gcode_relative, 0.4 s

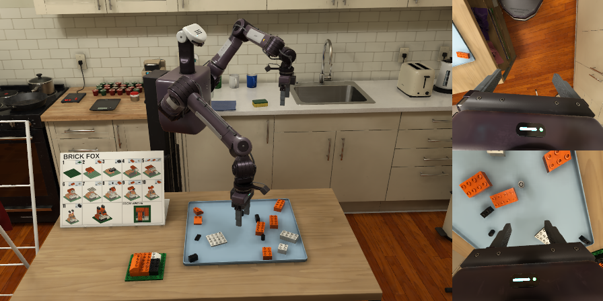R 469 -504 92, -1 -1 -100, -9 -100 1, 71. L 498 118 355, 0 0 -100, 0 100 0, 110. Base. Camera 813 -1708 993, -29 85 -44, 95 31 -2

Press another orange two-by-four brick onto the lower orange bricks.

T1 G91 G1 X47.0 Y44.9 Z-21.4 A0.1 B0.0 C10.7 S70.7
